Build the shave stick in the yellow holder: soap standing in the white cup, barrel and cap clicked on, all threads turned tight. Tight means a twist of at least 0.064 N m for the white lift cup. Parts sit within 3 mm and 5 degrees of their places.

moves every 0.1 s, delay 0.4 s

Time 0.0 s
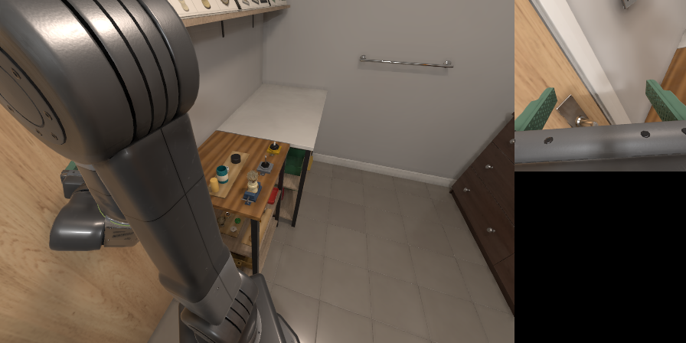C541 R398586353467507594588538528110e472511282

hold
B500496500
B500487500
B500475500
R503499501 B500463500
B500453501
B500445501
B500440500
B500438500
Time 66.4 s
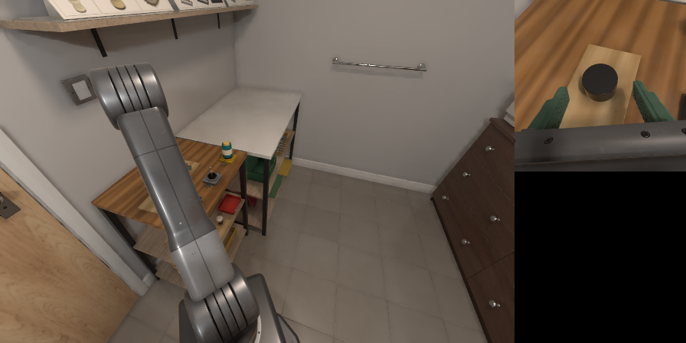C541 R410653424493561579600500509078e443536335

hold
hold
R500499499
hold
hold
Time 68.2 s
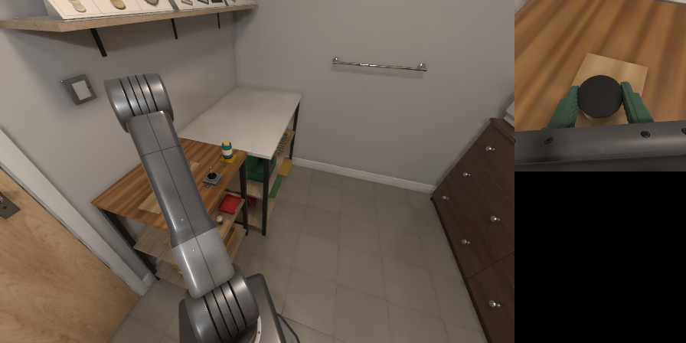C541 R410653432494561579600500508049e445538340

R548484523500507500500
R549487524500508501500
R549487524501508500500
R548487523501508500500
R547488522500508500500
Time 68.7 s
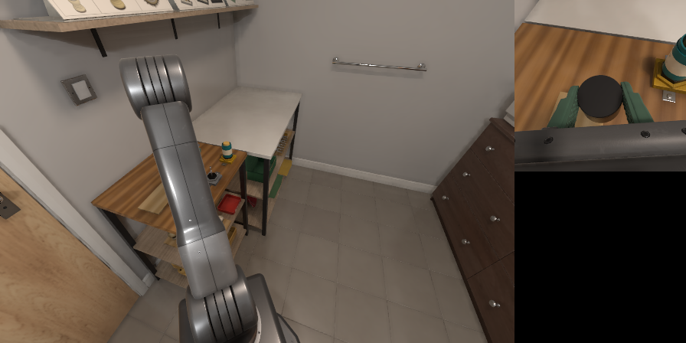C541 R427637441503561579600500496049e456532337

R540493518500506500500
R526502512501504500500
R513505506501503500500
R505502502
R501499499
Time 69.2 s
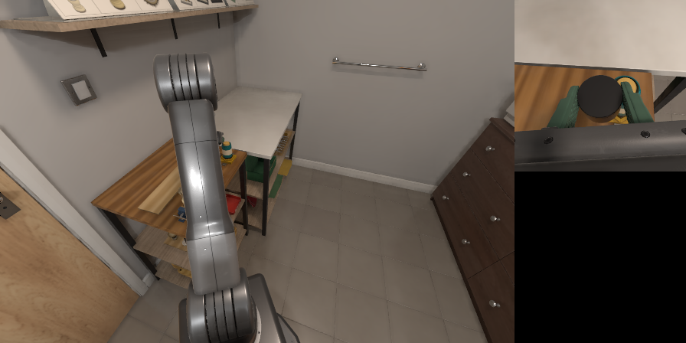C541 R454630454515561578598500481049e468532341

hold
hold
hold
hold
R499499499
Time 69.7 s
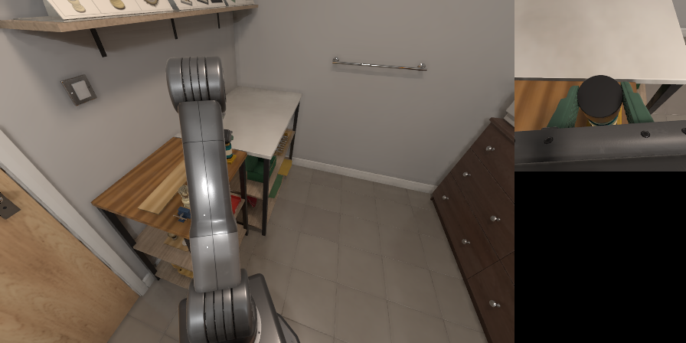C541 R461632458518561577597500477049e471534344

hold
R499499498
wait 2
R500506500
R500513500
R500512499
R500508498
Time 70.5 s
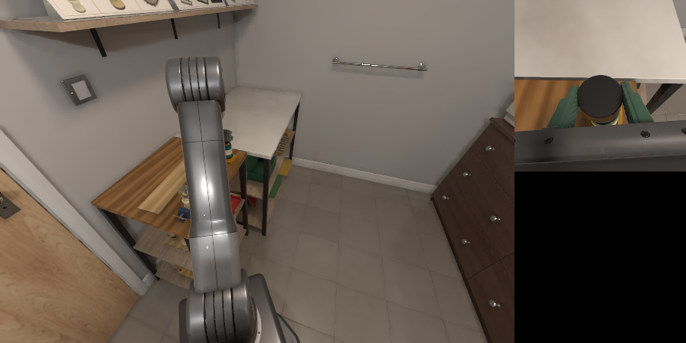C541 R461632458518561577597501477049e471534344

R500506499
R500508499499500500500
R500510498
R500509499
hold
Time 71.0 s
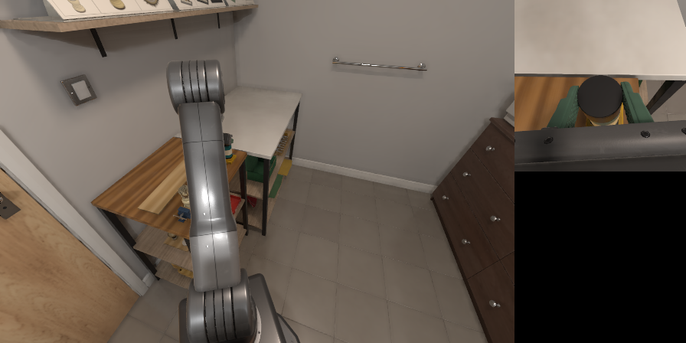C541 R461636458518560578597500477049e470536346

R500507499
hold
hold
R500504499
R500501499499500500524
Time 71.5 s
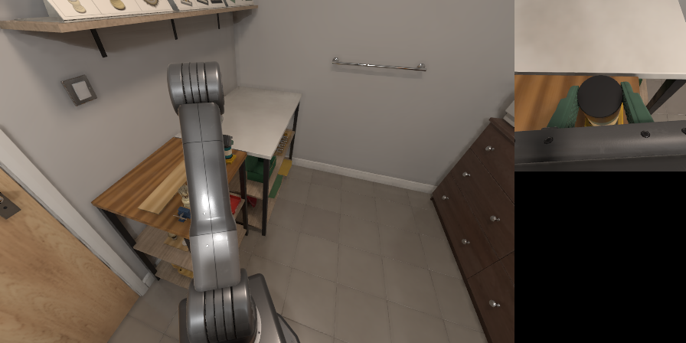C541 R461638458518560578597500477049e469537348

R500500499
hold
hold
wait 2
R500498498
R498493492
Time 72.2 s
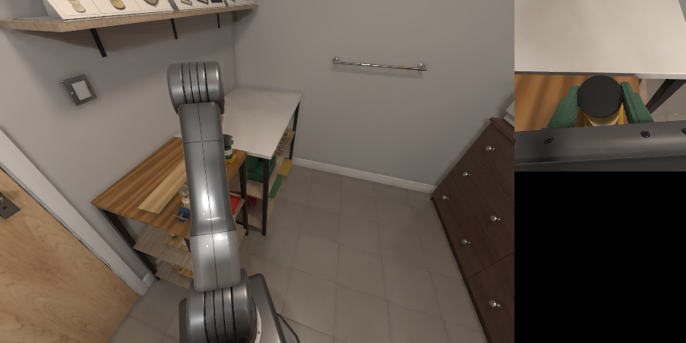C541 R461638458518561577597500477053e470537347

R496487483
R495480475
R493476469
R492474468
R493476469
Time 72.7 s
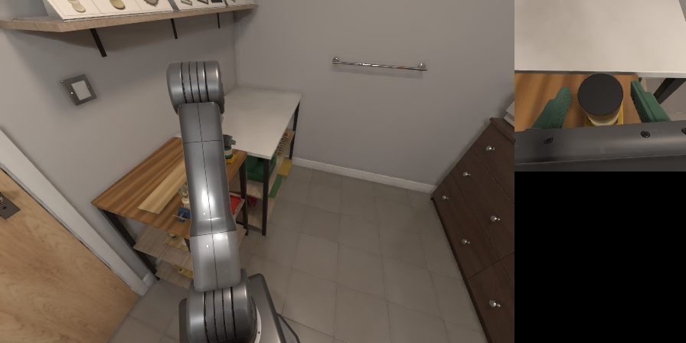C541 R460637456518561577597500477073e469536346

R495481476
R496487483
R498494491
hold
hold
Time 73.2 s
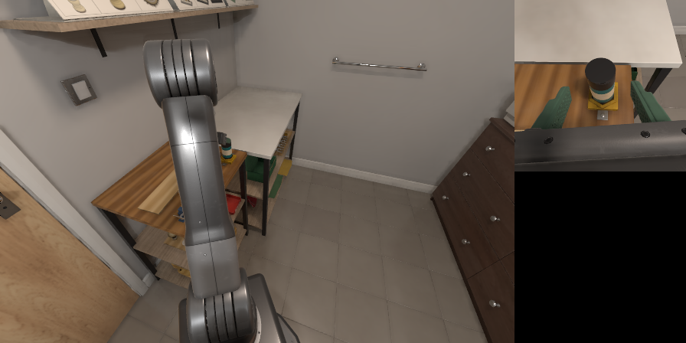C541 R457625441518561577597500477073e469525330

hold
hold
hold
hold
hold
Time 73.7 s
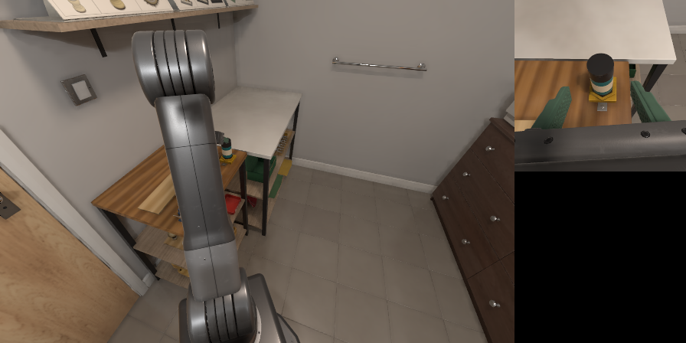C541 R456622437518561577597500477073e470522326

hold
hold
hold
hold
hold
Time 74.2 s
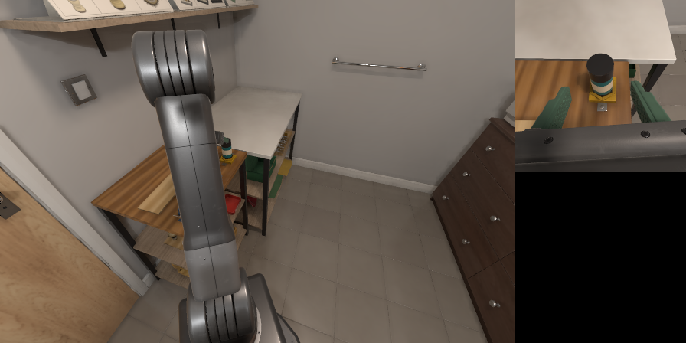C541 R456622437518561577597500477073e470522326

done
